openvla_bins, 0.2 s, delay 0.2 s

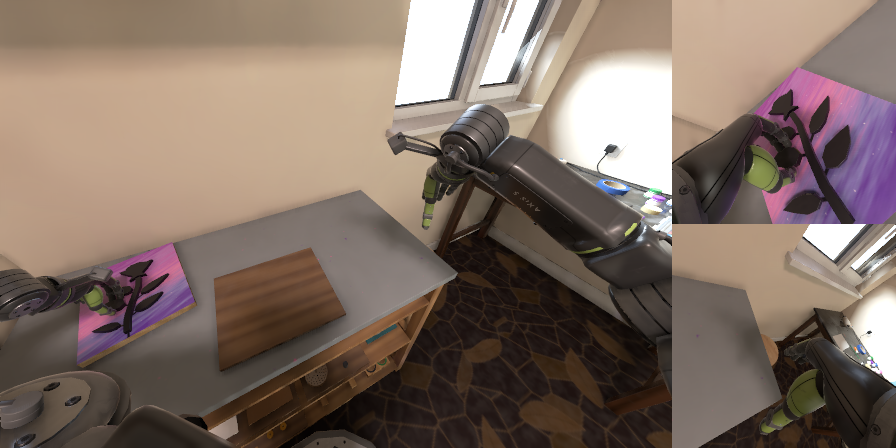R 210 -36 516, 0 77 64, 33 -60 73, 96, tips 15 -12 123, 21 106 124, 4 106 125, -13 107 122, -28 104 102. L -561 201 564, 0 77 64, 45 57 -69, 27, tips 14 -25 124, 24 -67 125, 6 -68 124, -10 -43 55, -22 -42 51. Base. Camera 547, 0 -77 -64

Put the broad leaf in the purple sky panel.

128 128 128 128 128 128 255 128 128 128 128 128 128 128 128 128 128 128 128 128 128 128 128 125 126 128 128 128 90 128 130 128 128 126 128 128 126 128 128 128 128 128 128 128 128 128 128
